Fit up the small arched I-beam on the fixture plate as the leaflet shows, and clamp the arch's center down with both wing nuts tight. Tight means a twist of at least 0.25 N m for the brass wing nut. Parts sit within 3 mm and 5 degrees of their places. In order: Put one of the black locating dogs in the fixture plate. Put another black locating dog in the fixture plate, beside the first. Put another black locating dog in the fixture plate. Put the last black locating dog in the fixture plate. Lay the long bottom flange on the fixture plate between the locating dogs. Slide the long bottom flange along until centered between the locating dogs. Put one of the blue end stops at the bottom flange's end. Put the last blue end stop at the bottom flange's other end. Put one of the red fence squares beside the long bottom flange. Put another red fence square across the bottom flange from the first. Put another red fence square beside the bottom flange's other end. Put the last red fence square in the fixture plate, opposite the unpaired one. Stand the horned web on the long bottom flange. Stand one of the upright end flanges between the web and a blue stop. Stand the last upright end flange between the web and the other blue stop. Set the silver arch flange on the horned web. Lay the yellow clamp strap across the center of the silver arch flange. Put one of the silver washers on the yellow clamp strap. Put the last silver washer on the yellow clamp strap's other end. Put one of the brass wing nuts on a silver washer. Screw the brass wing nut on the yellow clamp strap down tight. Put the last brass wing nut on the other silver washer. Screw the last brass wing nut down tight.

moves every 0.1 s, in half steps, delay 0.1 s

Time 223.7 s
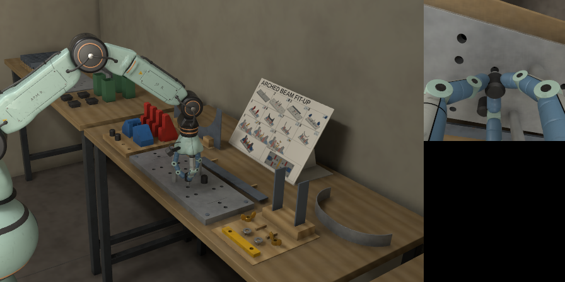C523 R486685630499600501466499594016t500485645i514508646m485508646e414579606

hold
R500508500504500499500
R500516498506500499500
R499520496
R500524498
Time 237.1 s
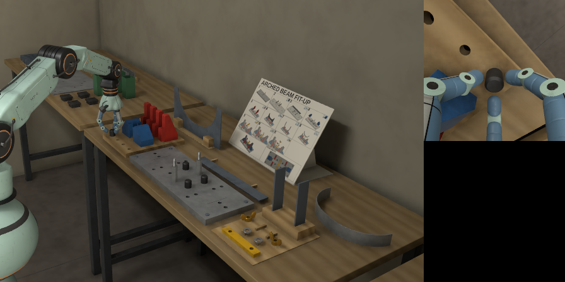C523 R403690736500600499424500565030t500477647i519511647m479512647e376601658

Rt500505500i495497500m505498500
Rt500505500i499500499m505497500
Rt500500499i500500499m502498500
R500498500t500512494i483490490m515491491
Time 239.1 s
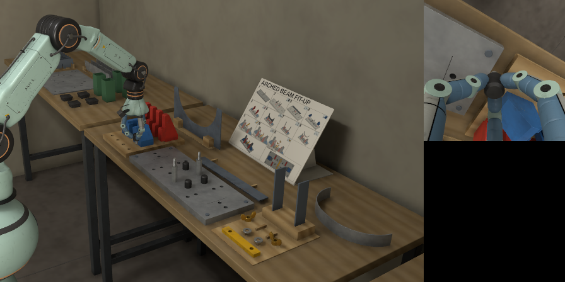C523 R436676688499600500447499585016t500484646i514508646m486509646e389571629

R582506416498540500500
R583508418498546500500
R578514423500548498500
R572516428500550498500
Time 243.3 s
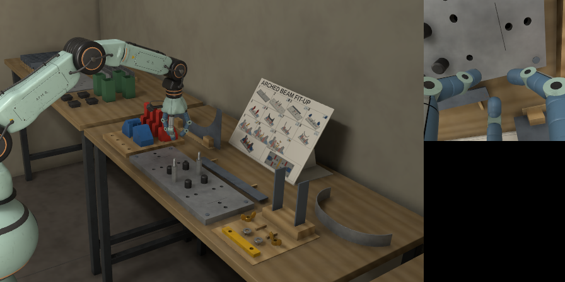C523 R470672686502600502518498598036t500474646i522513646m478513646e406587630

R504502501 B519489458
B524486445
B527484436
B527484436
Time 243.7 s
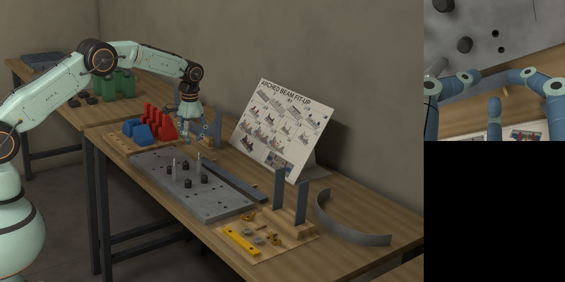C523 R489671675502600501529498596036t500474646i522513646m478513646e418587627

B524485442
B520488452
B514492467
B506496484
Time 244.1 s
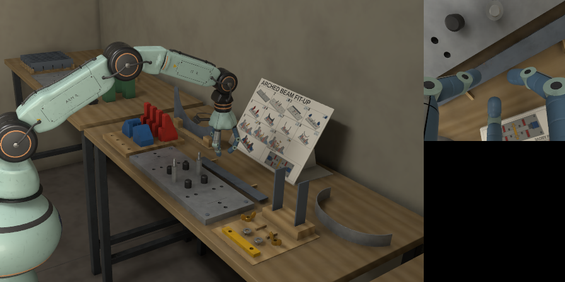C523 R516672653502600501545498589036t500474646i522513646m478513646e437587618

hold
hold
hold
hold
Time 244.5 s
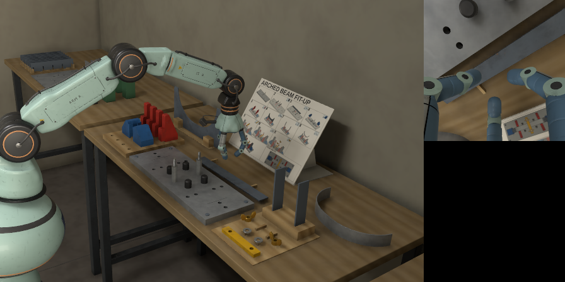C523 R519671649502600501548498588036t500474646i522513646m478513646e440587616

hold
hold
R500506502502510500500t500495500i504503500m496502500
R501514504502522502500t500483500i514508500m486508500
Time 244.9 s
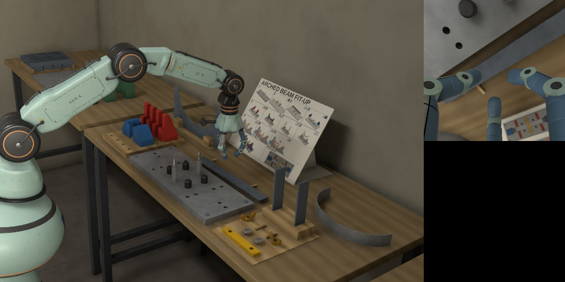C523 R519672649502600501548498588036t500474646i522513646m478513646e440587616

R503524508505536503500t500473500i524514500m476514500
R506530511507548503500t500474500i524514500m476514500
R506534511509562504500i516509500m484509500
R504532509511572502500t500493500
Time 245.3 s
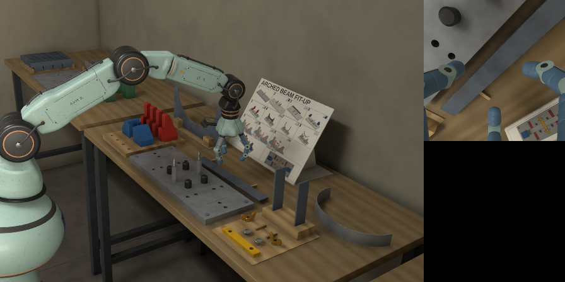C523 R520676650501600503568497573084t500449646i543525647m457525647e442590617

R503520506512578500500
R500512502512578500500
R498510502512578498500
R498510502511576496500
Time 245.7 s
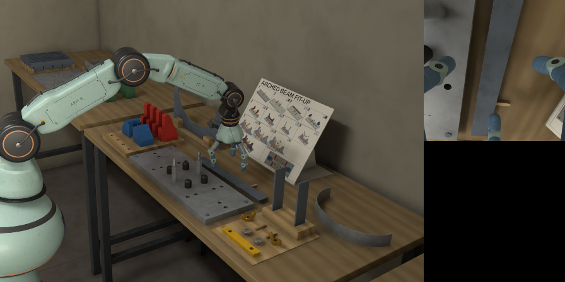C523 R521681652504599510597493523099t500442646i550529647m450529647e442590616

R499516504509570496500
R499520506508558497500
R501520504506542497500
R500516502504528497500
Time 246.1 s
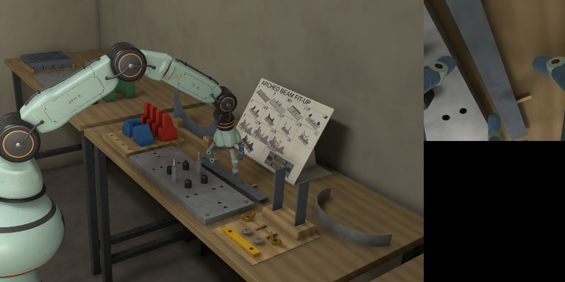C523 R521685653513598512595491471099t500442646i550529647m450529647e440587616

R500510500502514498500
hold
hold
R500500500
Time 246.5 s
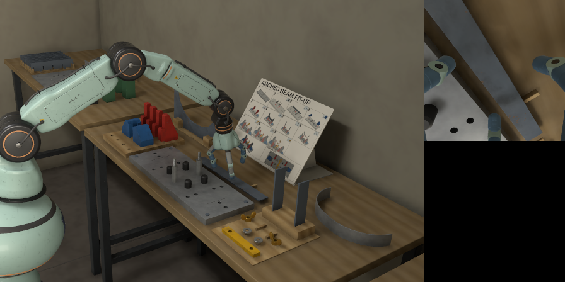C523 R521687653516598512591490459099t500442646i550529647m450529647e439587617

R500502500
R500508500
R500516500
R500524500
R500528500
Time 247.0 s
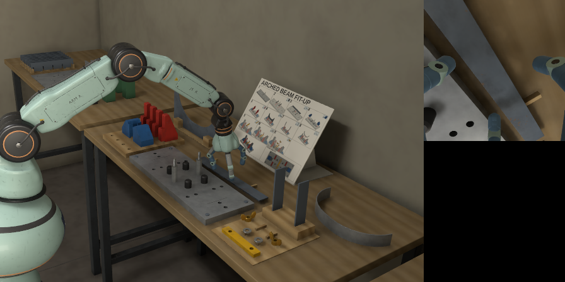C523 R521690653516598512591490459099t500442646i550529647m450529647e440587617

R498526500
R500520502
R507512505
R512504510
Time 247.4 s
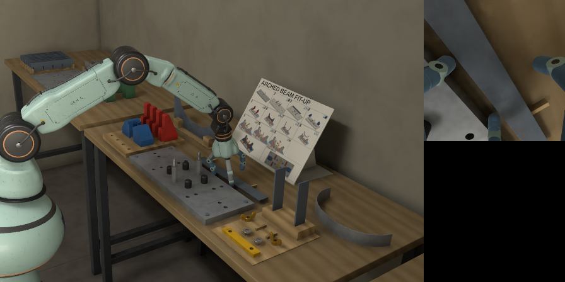C523 R521695654516598512591490459099t500442646i550529647m450529647e441590618

R517500513
R521500515
R519500515
R517498513m501502500
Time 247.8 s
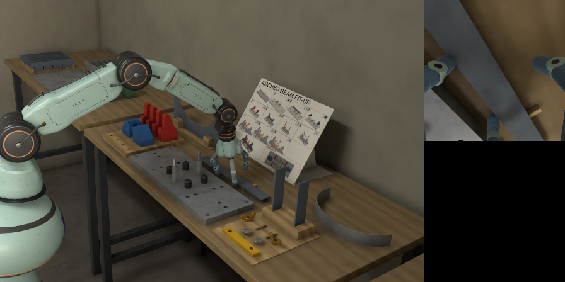C523 R525695656516598512591490459100t500441646i550529647m449528647e443594619

R507496507m502502500
R498488500
R495472497
R498462498
